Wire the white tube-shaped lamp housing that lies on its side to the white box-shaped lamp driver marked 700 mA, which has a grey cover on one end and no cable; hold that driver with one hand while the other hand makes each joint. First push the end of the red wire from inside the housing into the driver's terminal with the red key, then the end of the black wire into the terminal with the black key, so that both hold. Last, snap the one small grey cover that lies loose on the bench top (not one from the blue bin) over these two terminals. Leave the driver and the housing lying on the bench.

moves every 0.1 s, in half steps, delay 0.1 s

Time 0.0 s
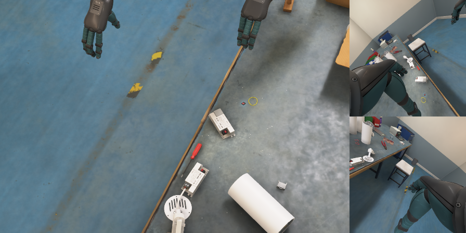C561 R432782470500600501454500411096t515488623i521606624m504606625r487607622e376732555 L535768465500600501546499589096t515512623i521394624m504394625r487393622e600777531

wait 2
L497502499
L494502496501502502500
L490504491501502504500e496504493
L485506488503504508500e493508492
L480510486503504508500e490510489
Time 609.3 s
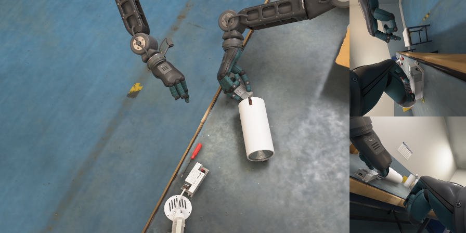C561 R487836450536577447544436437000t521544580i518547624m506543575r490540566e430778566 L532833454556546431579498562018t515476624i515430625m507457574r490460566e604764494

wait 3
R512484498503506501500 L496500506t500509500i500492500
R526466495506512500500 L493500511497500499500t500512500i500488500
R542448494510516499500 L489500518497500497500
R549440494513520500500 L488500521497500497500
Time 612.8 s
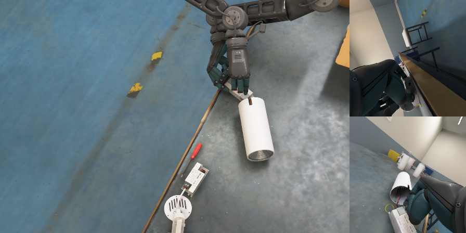C561 R533827451508593464495465407000t521544580i518547624m506543575r490540566e460772546 L525837465559533427579496562020t515477624i515427625m507457567r490460560e592773499

R499512503
R500512500
R500512500 Lm500499498r500499498
R500512500
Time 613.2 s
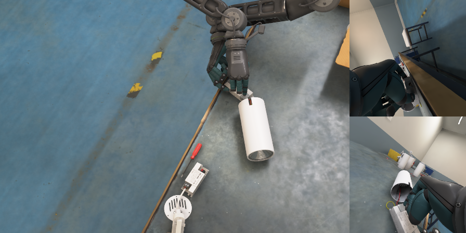C561 R533830452508593464495465407000t521544580i518547624m506543575r490540566e460773547 L525837465559533427579496562020t515478624i515427625m507456564r490458557e592773499

R500512500
R500510500
R500508500
R500508500
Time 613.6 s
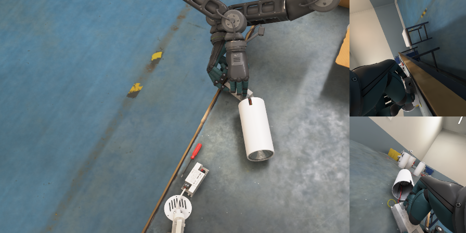C561 R533832452508593464495465407000t521544580i518547624m506543575r490540566e461773547 L525837465559533427579496562021t515478624i515427625m507456563r490458556e592773499

Ri499501500
R500508500
R498510501
R499510503i499502501
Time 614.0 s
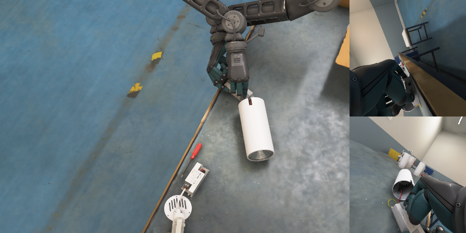C561 R533832451508593464495464407000t521544580i517547624m506543575r490540566e462773547 L525837465559533427579496562021t514477624i515427625m507456563r490458556e592773499

R499512503
R499514503
R501500502500500500500
Ri500501500
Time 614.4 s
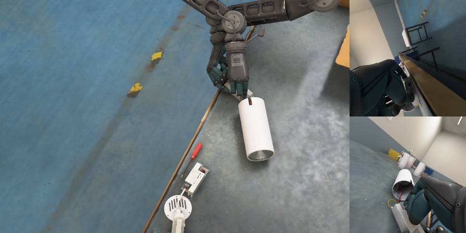C561 R533832451508593464495464407000t521544580i517548624m506543575r490540566e462773547 L525837464559533427579496562021t514477624i515427625m507456563r490458556e592773499

hold
Ri500501500
Ri499503501
Ri499504501
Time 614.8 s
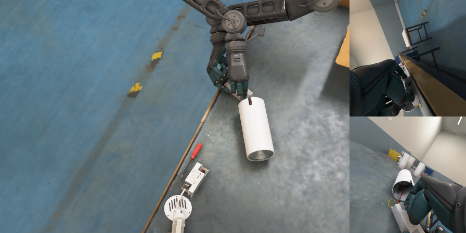C561 R533832451508593463495464407000t521544580i517549625m506543575r490540566e461774548 L525837465559533427579496562021t514477624i515427625m507456563r490458556e593773499

R498502501
R496494501501500502500i499502501
R496486501i500496499
R496474499
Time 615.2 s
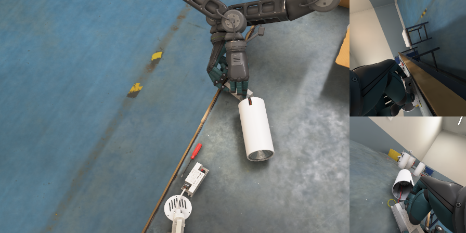C561 R533832452507593464495464407000t521544580i516553626m506543575r490540566e461774548 L525837465559533427579496562021t515478624i515427625m507456563r490458556e593773499

R497470499i501496499
R497478499
R500492500
hold
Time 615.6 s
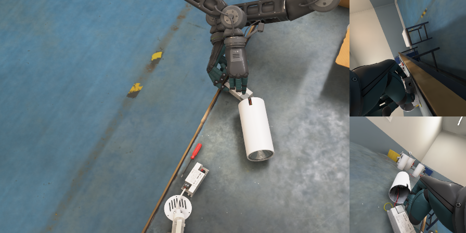C561 R532827452507593464495464407000t521544580i517548625m506543575r490540566e459773547 L525837465559533427579496562021t515478624i515427625m507456563r490458556e593773499

hold
R495482504e482490489 Lt501495499i501506499
R487462506e464482481 Lt500501500i500501500
R475446508e450482483 Lt500502500i500498500
R467440509e447488493 Lt500504500i500496500
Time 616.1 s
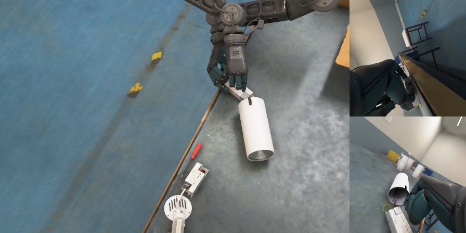C561 R531822452507593463495464407000t521544580i517548625m506543575r490540566e453771545 L525837465559533427579496562023t515479624i515427625m507456563r490458556e593773499

R456442506e443490500 Lt500511500i500489500m500501503r500501503
R446448503e442488503 Lt500515500i500486500m500500506r500501505
R436454498 L497490503t500511500i500490500m500500506r500501507
R432458498 L494478506m500500506r500501506
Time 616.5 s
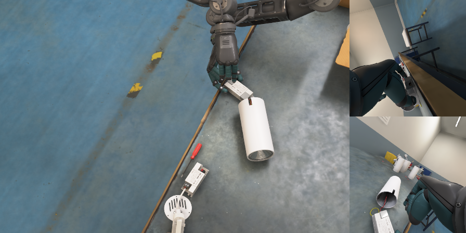C561 R521811454507593464495464407000t521544580i517548625m506543575r490540566e441769545 L525837465559533427579496562040t515491624i515415625m507456567r490459559e593773499

R429460496 L494466513m500500505r500501505
R431462496 L493460517m500500504
R431462496 L494458521r500500502
R433462495 L498458524
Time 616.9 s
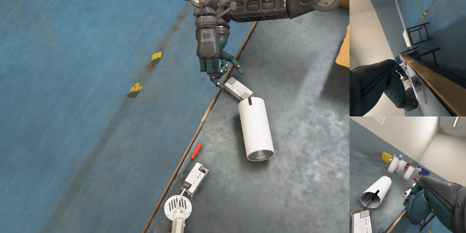C561 R507803453507593464495464407000t521544580i517548625m506543575r490540566e429766548 L524830467559534427579496562044t515494624i515413625m507456573r490460565e594772499

R444468498 L500460525
R461478498 L501460527
R480490498 L501460529
R493496498 L501462529m500500501
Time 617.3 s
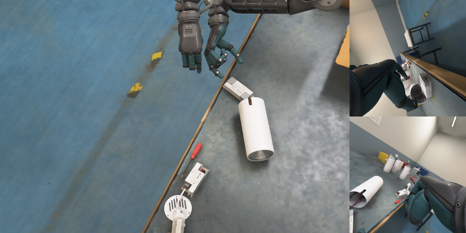C561 R498797453507593464495464407000t521544580i517548625m506543575r490540566e423764550 L523822472559534427579496562044t515494624i515413625m507456574r490460566e595772499

L502470525e508506510
L503480516e509508514
L503490508e506506511
hold
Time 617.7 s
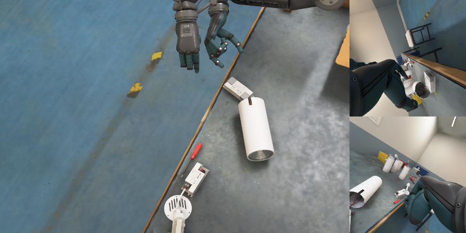C561 R497797453507593464495464407000t521544580i517548625m506543575r490540566e423764550 L524816477559533427579496562044t515494624i515413625m507456574r490460566e597772500

hold
hold
hold
Rt500501502i499503501
Rt500499518i498517504
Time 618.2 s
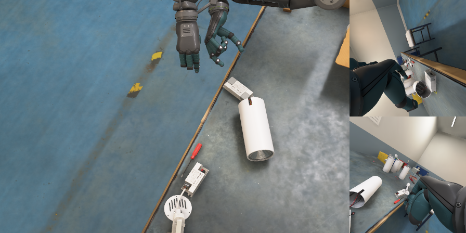C561 R497797453507593464495464407000t521544580i517548625m506543575r490540566e423764550 L524816477559533427579496562044t515494624i515413625m507456574r490460566e597773501

Rt497481538i497538503
Rt495458541i498549499
Rt495447526i500543496
Rt497461508
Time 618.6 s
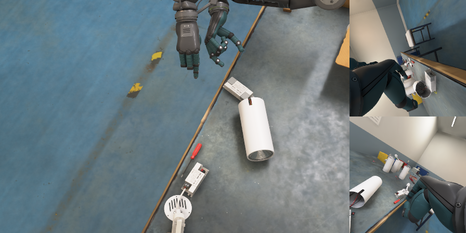C561 R497797453507593464495464407031t517519622i515586628m506543575r490540566e423764550 L524816477559533426579496562044t515494624i515413625m507456574r490460566e597773501

Rt499480498
Rt500493498
hold
hold
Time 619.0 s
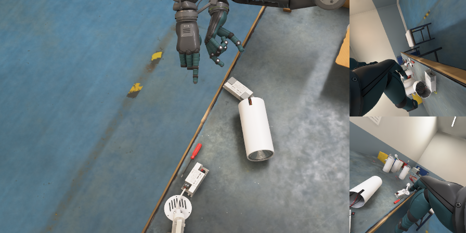C561 R497797453507593464495464407069t515489623i516604624m506543575r490540566e423764550 L524816477559533426579496562044t515494624i515413625m507456574r490460566e597773501

hold
hold
hold
hold
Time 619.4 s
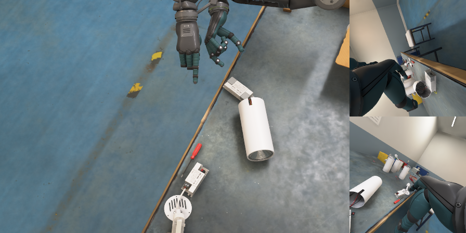C561 R497797452507593464495464407070t515488623i516604624m506543575r490540566e423764550 L524816477559533426579496562044t515494624i515413625m507456574r490460566e597773501

hold
hold
hold
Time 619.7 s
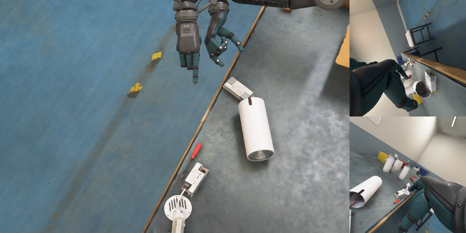C561 R497797452507593464495464407070t515488623i516604624m506543575r490540566e423764550 L524816477559533426579496562044t515494624i515413625m507456574r490460566e597773501

hold
hold
hold
hold
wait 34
done
